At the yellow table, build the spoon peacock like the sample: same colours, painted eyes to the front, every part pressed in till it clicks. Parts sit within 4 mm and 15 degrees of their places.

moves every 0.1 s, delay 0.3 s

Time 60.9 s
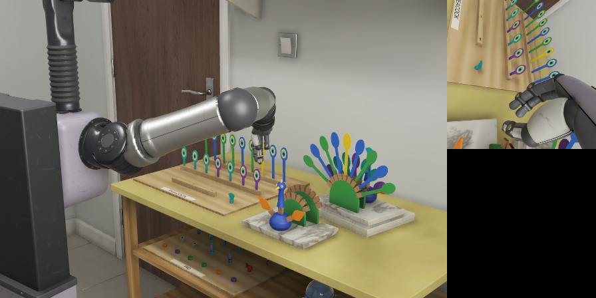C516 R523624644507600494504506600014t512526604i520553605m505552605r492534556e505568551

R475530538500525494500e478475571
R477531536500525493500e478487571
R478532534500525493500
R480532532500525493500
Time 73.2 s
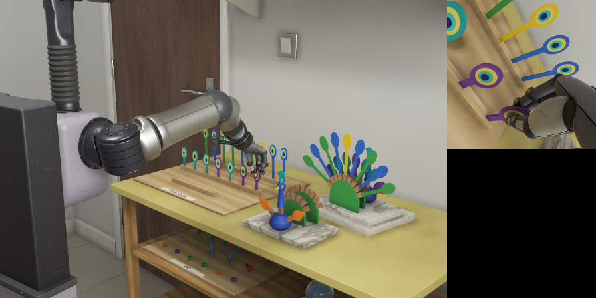C516 R526651693513598484573501568000t513535604i518545605m506544605r492534554e494580613

R518472465509500507500e527481450
R523468454512500509500r500500498e531483435
R527466447514501511500e531488424
R528465442515501512500e526493418
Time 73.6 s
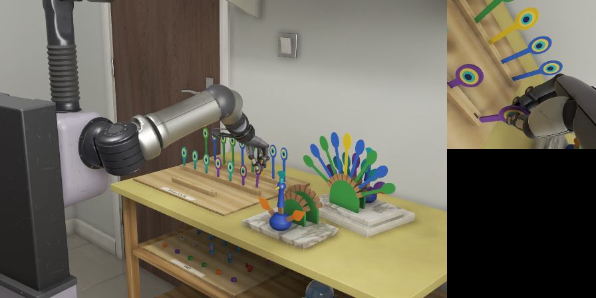C516 R527644690511599487573500568000t513536604i520545605m505544605r492534551e496576608

R529466440515500512500t505535477r500501498e521502418
R529468439515500512500
R530471438515500512500
R531475437516501512500
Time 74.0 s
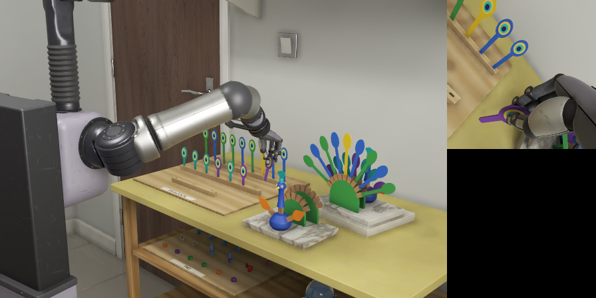C516 R535634675501600501574499567000t513536604i520545605m505544605r492534549e505571587

R532479435516501513500r500501499
R532484434517501513500
R532490433517501513500
R532497433517500513500
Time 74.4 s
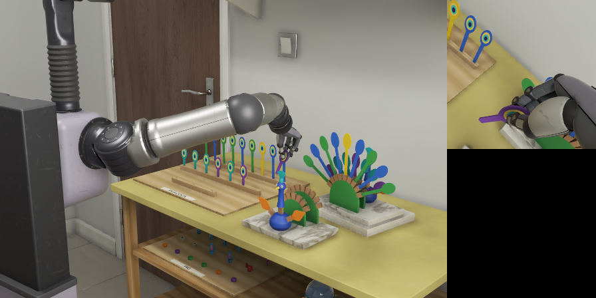C516 R544625657488598518574497567000t513536604i520544605m505544605r492535548e509575562

R532507434518500513500
R531517436518500514500
R528529440518501514500
R525537445517501513500
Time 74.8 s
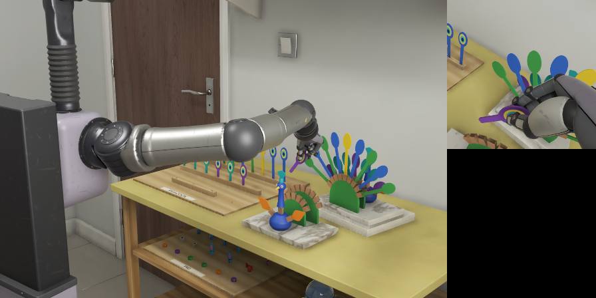C516 R554621636474590536576496565000t513536604i520544605m505544605r492536547e507584543

R519540456515501511500
R514539466512500508500
R508533479509501506500
R504527487506500504500
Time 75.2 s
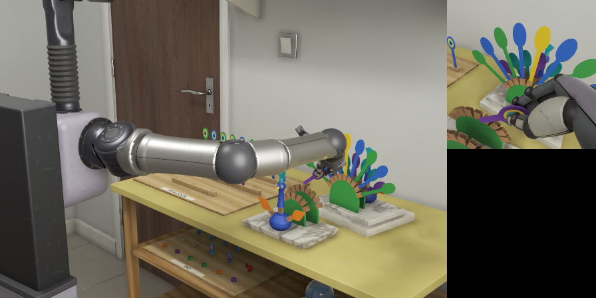C516 R562626619463578550576495564000t513536604i520544605m505544605r492536547e504592534

R501517494504501502500
hold
hold
R499500501500500500500
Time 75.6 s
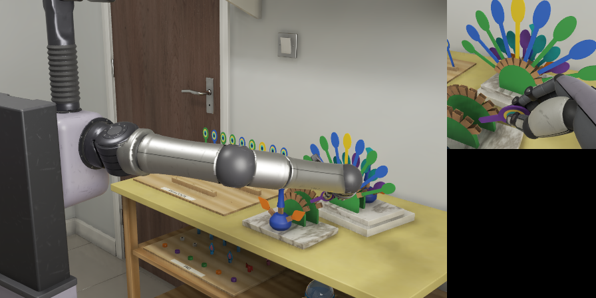C516 R567639608456566560577494563000t513536604i520544605m505544605r492536547e504594535

hold
hold
hold
R497501502499499500500
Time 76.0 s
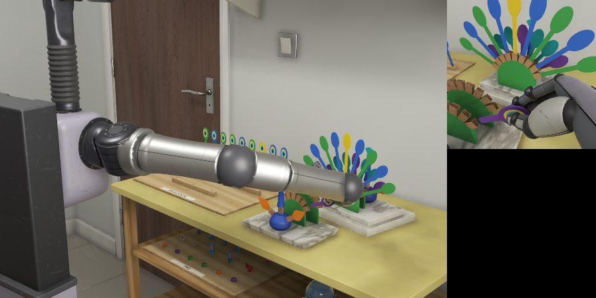C516 R567642608456565562578493562000t513536604i520544605m505544605r492536547e505594536

R496502504499497499500
R495504505
R495504505
R494504506
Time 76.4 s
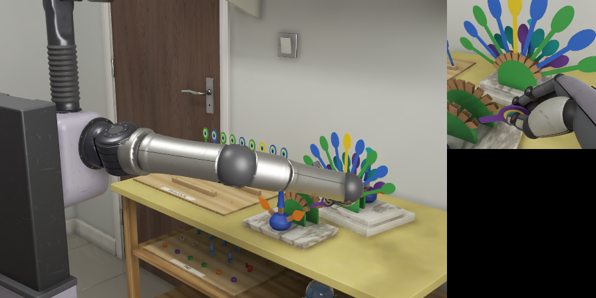C516 R567642608455565561577494563000t513536604i520544605m505544605r492536547e505594536

R492504507i495480489
R491505508
R491506508
R491506508
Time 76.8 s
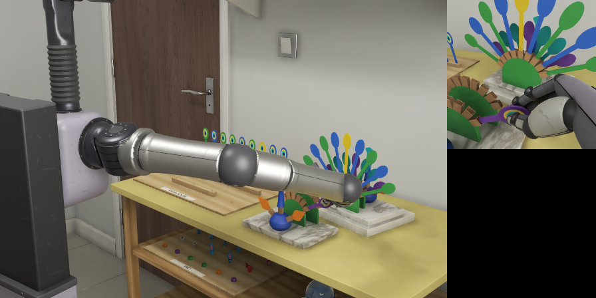C516 R566643610455566560576493565000t513536604i520544605m505544605r492536547e505594537

R491505508
R493504506
hold
R498500502
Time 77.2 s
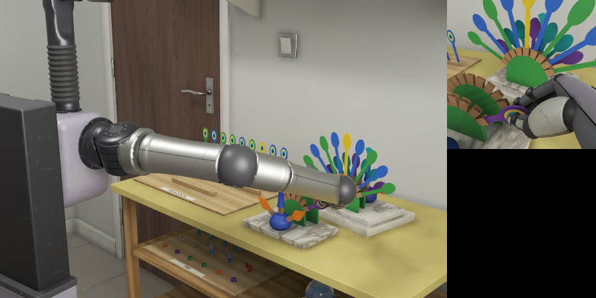C516 R563645612455566560576493564000t513536604i519545605m505544605r492536547e505595536

R501497499
R502497498
hold
hold
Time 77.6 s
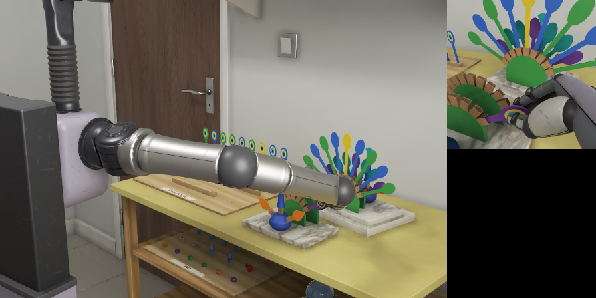C516 R563645612455566561576493564000t513536604i519545605m505544605r492536547e505595536

hold
Rt505534478m498482489
hold
R500498500t502519491i498489495m499490495
R499499501t500501500i500500501m499500500
Rt500499500i500502500m500501500
R500499500t500498500i500503500m500503500
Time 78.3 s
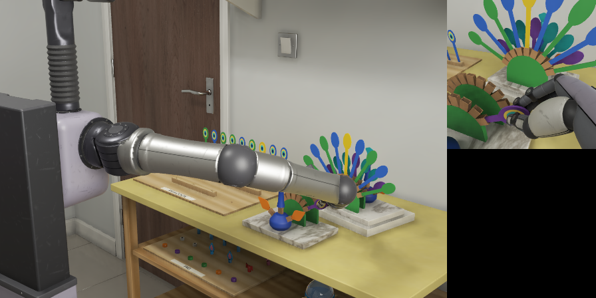C516 R563645612454566560576493565000t513535604i518545605m505544605r492536547e505595537

R501495498t500497499i500504499m500503499
R504488495t500494499i500506499m500506499r500499502
R506481493t500493500i501504500m500505500r500499504
R506477492499500500500t500495500i501503500r500499505
R502475497498500499500t500498501r500499505
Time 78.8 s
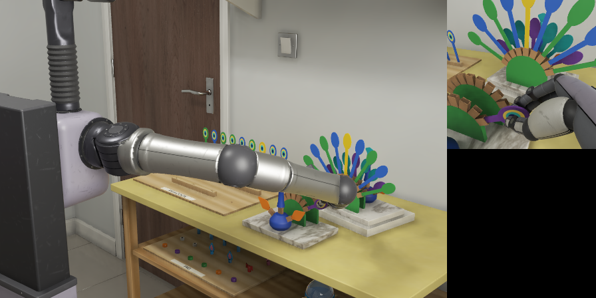C516 R564645612455566560576493565003t513532604i518548605m505547605r492536547e505595536

R495473505496500497500r500499504
R486469517493500495500i501500500m500501500r500499503
R477463528491500493500r500500502
R470458536489500491500
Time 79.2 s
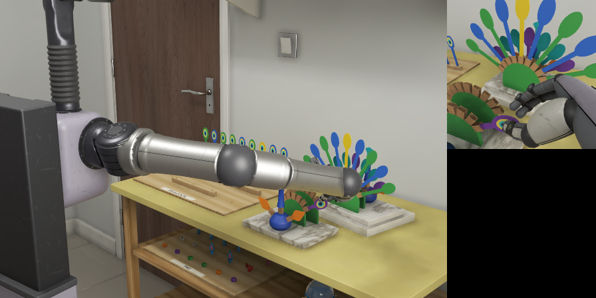C516 R566639609455566560576494565014t513526604i519552605m505552605r492534552e504594535

R464456542487500489500r500500501
R461456546486500488500
R459458549486500488500
R457461551486500489500
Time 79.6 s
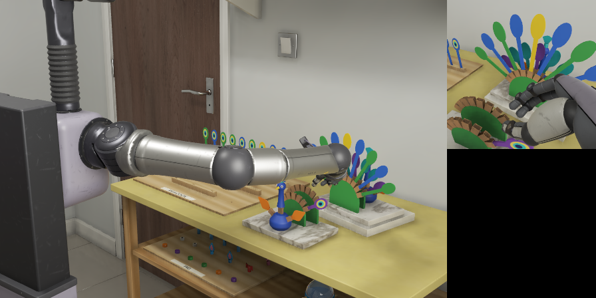C516 R560629616459574553575495566014t513526605i520552605m505553605r492534555e502594532

R456464552486500489500e512472530
R455467553486500489500e512468537
R454469554486500489500
R453471554486500489500
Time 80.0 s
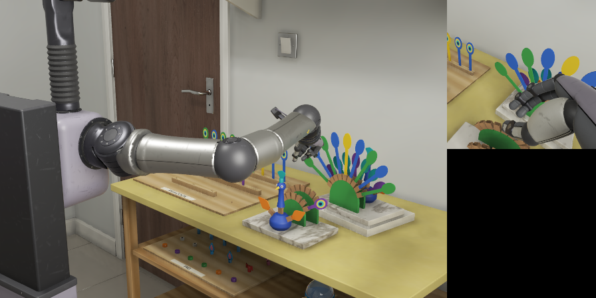C516 R548616630468585541574496567014t513526605i520552605m505553605r492534555e504589535

R452472555486500489500
R452473555486500489500
R452474555486500489500e491456566
R454475553486499489500
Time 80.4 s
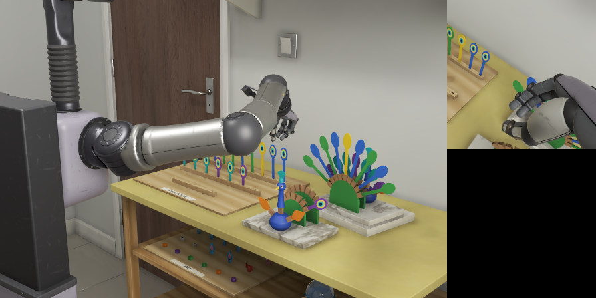C516 R535607647479594527574498567014t513526605i520552605m505553605r492534555e507578547

R456476550487499490500
R461478543489499491500
R468481534491500493500
R478486523
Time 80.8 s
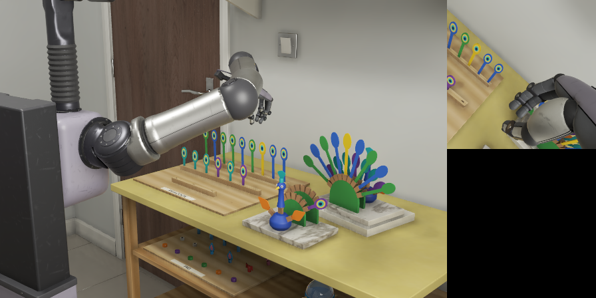C516 R521598663490599511574499568014t513526605i520552605m505553605r492534555e506564567

R487491513497500498500
hold
hold
hold
